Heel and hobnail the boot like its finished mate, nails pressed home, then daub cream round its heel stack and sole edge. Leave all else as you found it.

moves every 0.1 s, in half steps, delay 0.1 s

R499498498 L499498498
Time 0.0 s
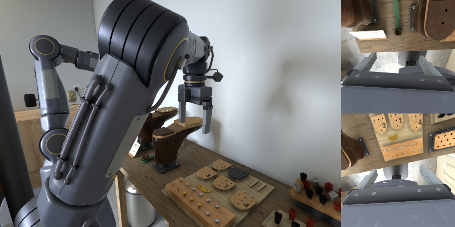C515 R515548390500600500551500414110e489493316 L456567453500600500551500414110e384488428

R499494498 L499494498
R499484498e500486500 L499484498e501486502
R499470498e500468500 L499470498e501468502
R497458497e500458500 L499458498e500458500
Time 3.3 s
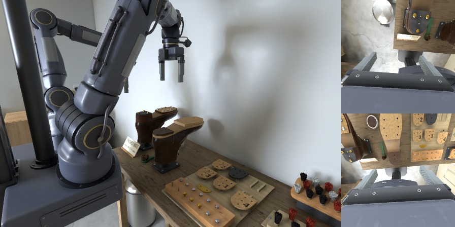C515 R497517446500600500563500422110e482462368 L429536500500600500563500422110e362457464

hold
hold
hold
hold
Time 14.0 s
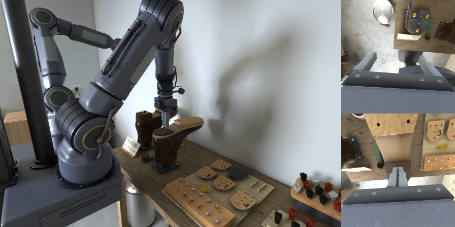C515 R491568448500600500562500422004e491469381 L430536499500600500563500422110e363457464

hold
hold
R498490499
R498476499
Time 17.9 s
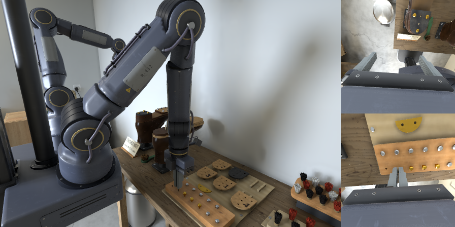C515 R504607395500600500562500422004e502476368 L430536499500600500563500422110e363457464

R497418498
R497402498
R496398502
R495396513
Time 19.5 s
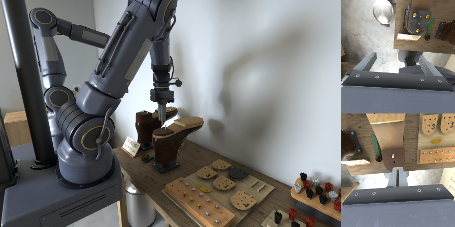C515 R487560443500600499562499422004e488466374 L430536500500600500563500422110e363457464

R497524505
hold
hold
hold
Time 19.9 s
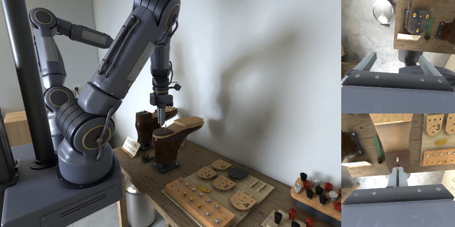C515 R487563444500600500562500422004e489466376 L430536499500600500563500422110e363457464

hold
hold
R499500495
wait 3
R500508500
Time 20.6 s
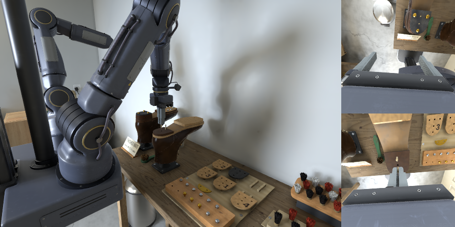C515 R487563444500600500562500422004e489466375 L430536499500600500563500422110e363457464

R498516499
R498518499
R498514499
R499512497
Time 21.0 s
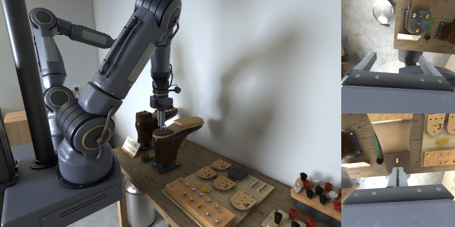C515 R487567444500600500562500422004e490467377 L430536500500600500563500422110e363457464

R499510497
hold
R499502497
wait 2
R499502497500500500517
hold
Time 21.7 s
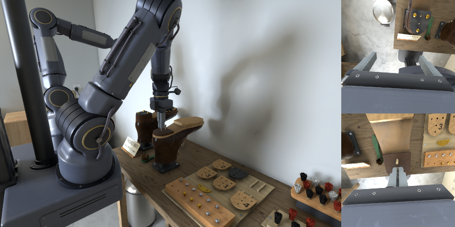C515 R487568444500600500562500422004e490468378 L430536499500600500563500422110e363457464

hold
hold
R498500499
hold
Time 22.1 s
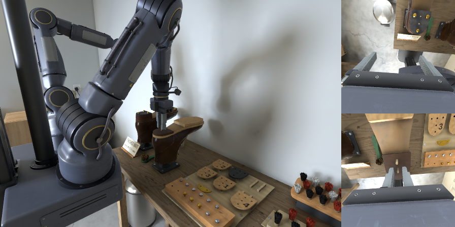C515 R487569444500600500562500422021e490468378 L430536500500600500563500422110e363457464

R498494499
R499486497
R499480497
R498480499
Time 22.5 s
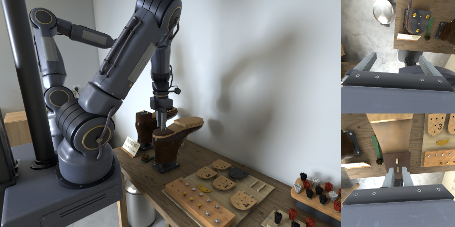C515 R487567444500600500562500422021e490467377 L430536500500600500563500422110e363457464

R498484499
hold
hold
R499500497500500500479
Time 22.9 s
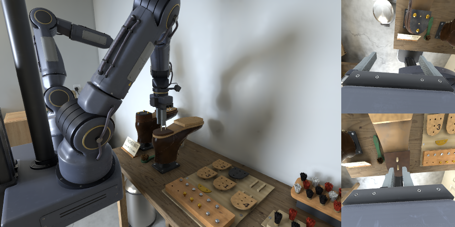C515 R487564444500600500562500422021e489467376 L430536500500600500563500422110e363457464

hold
hold
hold
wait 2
R498500499
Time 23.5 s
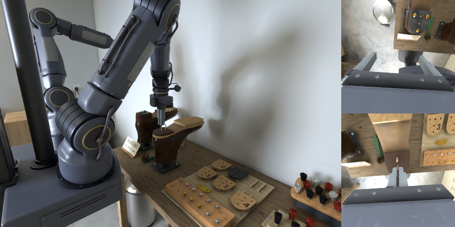C515 R487564444500600500562500422000e489467376 L430536499500600500563500422110e363457464

R498510499
R501520498
R501524498
R499532497
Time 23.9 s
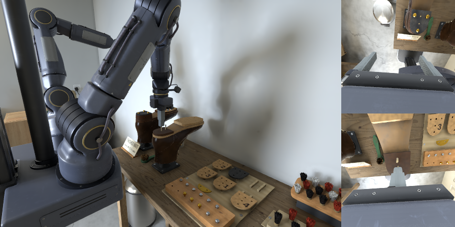C515 R487566444500600500562500422000e489467377 L430535499500600500563500422110e363457464

R499534495
R500530493
R499510490
R502490492
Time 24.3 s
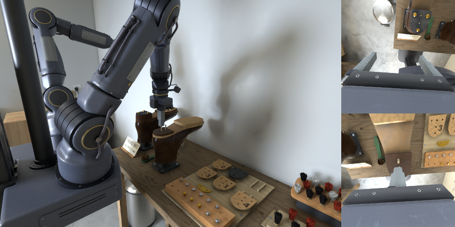C515 R487566444500600501562500422000e489467377 L429536499500600500563500422110e363457464

R518486509e511508502
R531492523
R523508516
R506518506
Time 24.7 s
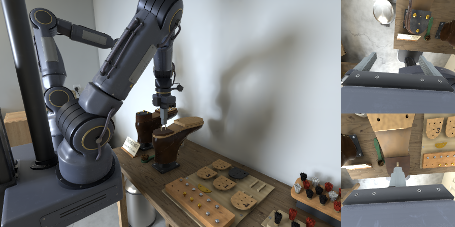C515 R491565447500600500562500422000e492469379 L430536500500600500563500422110e363457464

R498524499
R498532496
R500534493
R502532492
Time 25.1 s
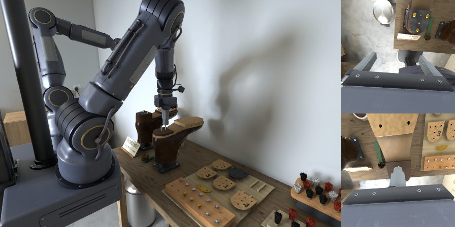C515 R491566448500600501562501422000e492469380 L429535499500600500563500422110e363457464

R502520492
R501508491
R500506493
hold
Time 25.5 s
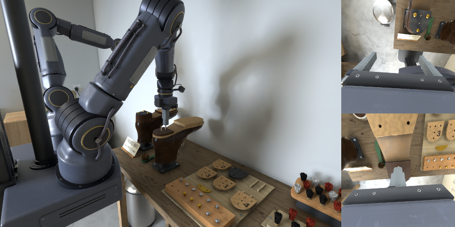C515 R492566448500600500562500422000e492469379 L430536499500600500563500422110e363457464

R498506496
hold
R498504496
R498492496
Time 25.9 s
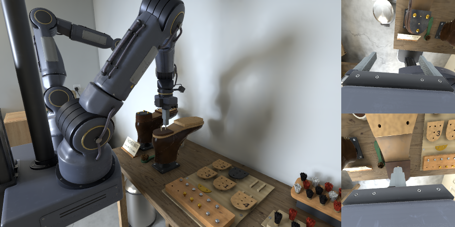C515 R492566448500600500562500422000e492469379 L430535500500600500563500422110e363457464

R500478496500500500540
R507454492501500498540
R519442484500500500540
R547460468500500500540
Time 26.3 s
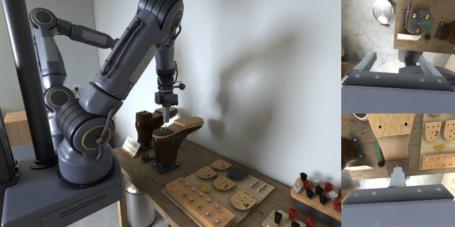C515 R492561447500600500562500422000e490468377 L430536500500600500563500422110e363457464

R572490454500500500540
R584508445500500500540
R584518445500500500536
R581520446
